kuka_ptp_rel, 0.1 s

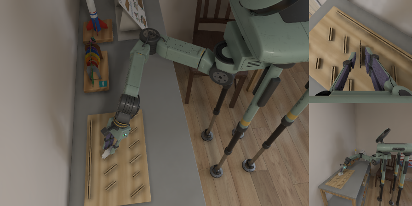R joints 35 96 -85 111 -105 70 46, 758 240 66, 42 29 -86, 57 -82 0, 24. Torso joints 603. Base. Camera 596 688 1065, -4 -55 -84, -99 11 -2

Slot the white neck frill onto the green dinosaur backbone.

PTP_REL {A1 0.01, A2 -0.03, A3 -0.02, A4 0.01, A5 -0.07, A6 -0.03, A7 0.02}
GRIP(0.0)
